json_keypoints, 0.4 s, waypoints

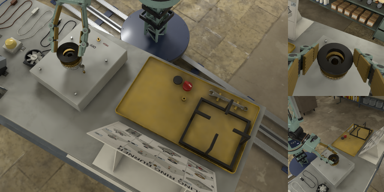R 733 116 980, 69 40 -61, 49 -87 -1, 88. Camera 1026 701 1833, -34 -26 -90, -64 77 2
{"arm": {"points": [650.4, 68.6, 1052.8, 706.1, 163.2, 980.2, 759.3, 69.1, 979.0]}}

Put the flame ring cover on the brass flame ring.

{"arm": {"points": [650.1, 68.4, 1045.0, 709.0, 157.9, 971.9, 756.8, 71.8, 971.3]}}
